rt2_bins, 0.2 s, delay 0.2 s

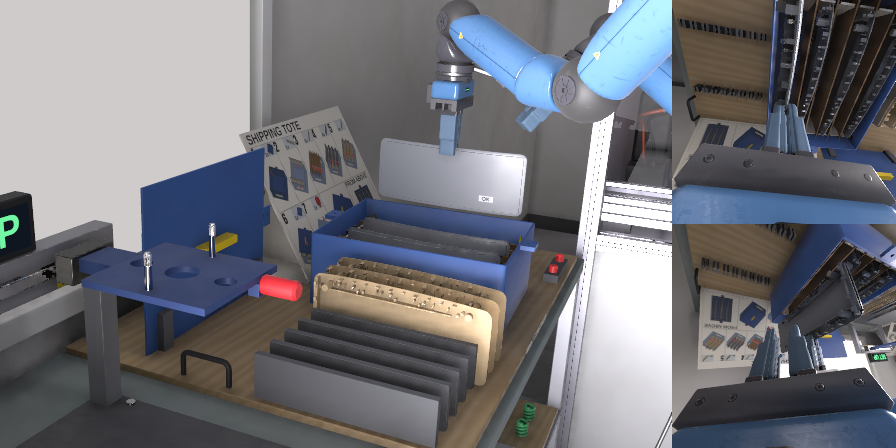R 537 -121 307, 41 52 -75, -79 61 0, 16. L 601 43 267, 0 1 -100, -26 97 1, 3. Base. Camera -178 1218 549, 64 -71 -30, -74 -67 3

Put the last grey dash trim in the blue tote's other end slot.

0 128 128 128 128 128 128 212 129 128 107 128 128 128 254 128 128 128
